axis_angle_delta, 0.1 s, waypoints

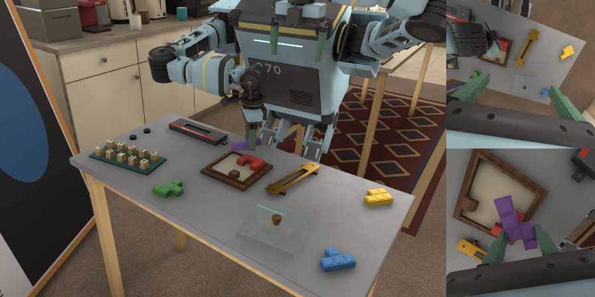R 348 10 87, 0 -1 -100, -78 -63 1, 51. L 392 150 398, 0 -1 -100, 0 100 -1, 110. Base. Camera 1265 483 629, -74 -47 -49, -54 84 0

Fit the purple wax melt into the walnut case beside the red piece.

right position: 5.2 2.5 -0.5; rotation: 0.00 -0.01 1.00 36.4; gripper: 4.6
left position: -0.1 0.0 0.0; rotation: 0.84 -0.53 0.13 0.4
base: 0.0 0.0 0.0
